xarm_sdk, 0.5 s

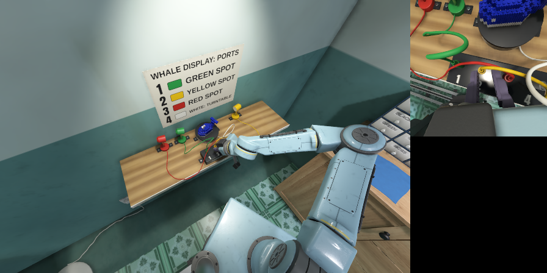R 340 374 65, 6 67 -74, 100 -7 1, 22. Base. Head 33 55. Camera 1 224 691, 48 31 -82, 54 -84 0
arm.set_servo_cartesian([339.6, 374.3, 65.0, 179.1, -42.1, 86.4])
arm.set_gripper_position(254)
base.move(0.0, 0.0, 0.0)
head.move(32.5, 55.0)

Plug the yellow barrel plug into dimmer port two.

arm.set_servo_cartesian([331.3, 310.5, 129.0, 179.0, -42.1, 86.5])
base.move(-0.1, 0.1, 0.0)
head.move(32.4, 55.0)
